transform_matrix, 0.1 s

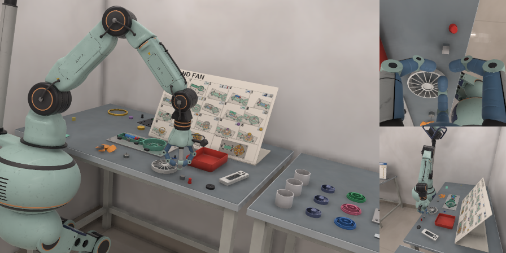R 132 -460 42, 0 0 -100, -90 44 0, 24, tips 0 -21 133, 17 10 132, -17 10 132. Base. Camera -1092 -1137 646, 84 44 -30, 49 -87 9
matrix: -0.439 -0.899 0.004 0.132 -0.899 0.439 0.003 -0.460 -0.004 -0.003 -1.000 0.042; gripper: 0.024; thumb: 0.000 -0.021 0.133; index: 0.017 0.010 0.132; middle: -0.017 0.010 0.132
base: 0.000 0.000 0.000

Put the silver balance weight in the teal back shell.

matrix: -0.523 -0.852 0.005 0.128 -0.852 0.523 0.002 -0.468 -0.004 -0.003 -1.000 0.039; thumb: 0.000 -0.021 0.132; index: 0.018 0.010 0.132
